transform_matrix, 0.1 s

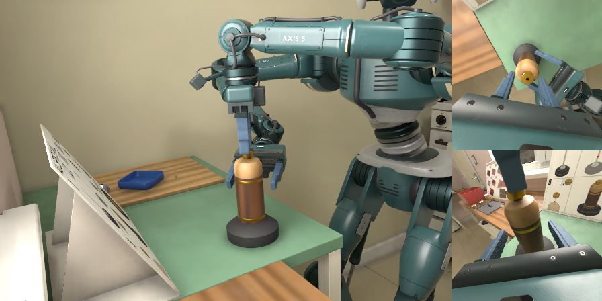R 533 33 966, 75 61 -26, 63 -77 -1, 85. L 548 43 1055, 0 0 -100, -64 -77 0, 48. Base. Camera 966 655 1247, -50 -83 -26, -84 53 -9
right matrix: 0.208 0.632 0.746 0.533 0.157 -0.775 0.613 0.033 0.965 -0.011 -0.260 0.966; gripper: 0.085
left matrix: 0.771 -0.636 0.000 0.548 -0.636 -0.771 -0.004 0.043 0.002 0.003 -1.000 1.055; gripper: 0.048
base: 0.000 0.000 0.000

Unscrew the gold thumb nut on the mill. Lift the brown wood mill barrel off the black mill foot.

right matrix: 0.213 0.632 0.745 0.551 0.160 -0.775 0.611 0.046 0.964 -0.011 -0.266 0.961
left matrix: 0.767 -0.641 -0.001 0.548 -0.641 -0.767 -0.003 0.043 0.002 0.003 -1.000 1.045
